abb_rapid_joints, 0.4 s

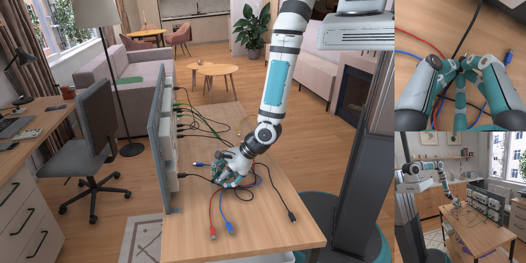R joints -67 81 86 69 -31 88, 396 490 845, 59 16 -79, 1 -98 -19, 13, tips 0 -15 145, 16 -5 145, 9 13 145, -7 11 145, -14 -6 145. Torso joints 943. Base. Camera 108 1088 1410, 45 -75 -48, -88 -47 -9
MoveAbsJ [-67.4,81.3,85.6,68.8,-31.5,88.0], vmax, fine, tool0;
g_MoveTo 13.5;
Set_thumb [0.0,-15.1,145.4];
Set_index [15.5,-5.3,144.6];
Set_middle [9.0,12.6,144.7];
Set_ring [-7.4,11.4,145.0];
Set_little [-14.3,-5.8,145.0];
Set_torso [943.2];
Set_base [0.0,0.0,0.0];

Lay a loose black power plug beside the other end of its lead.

MoveAbsJ [-66.4,79.3,88.1,67.2,-31.5,88.9], vmax, fine, tool0;
g_MoveTo 10.2;
Set_thumb [0.0,-14.1,145.4];
Set_index [14.8,-4.4,144.6];
Set_middle [8.0,11.1,144.7];
Set_ring [-6.9,9.7,144.1];
Set_little [-12.5,-3.8,144.1];
